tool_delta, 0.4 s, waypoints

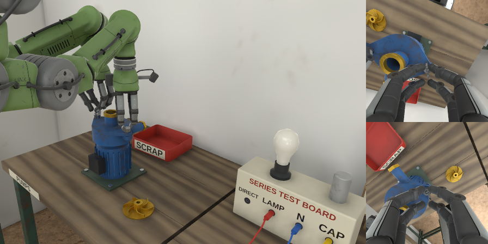R -148 365 866, 0 100 0, 26 0 -96, 5, tips 19 -11 145, 18 10 146, -18 10 146, -18 -11 146. L -254 364 963, 0 100 0, -92 0 40, 4, tips 19 10 145, 18 -11 146, -18 -11 146, -18 9 145. Base. Camera 576, 1 39 92, 100 -4 0

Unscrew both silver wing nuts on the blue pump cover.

R501500500500500608504t500498501i500503500m500502500r500498500 L500500500500500607505t500503501i500499501m500499501r500503501 B500500500
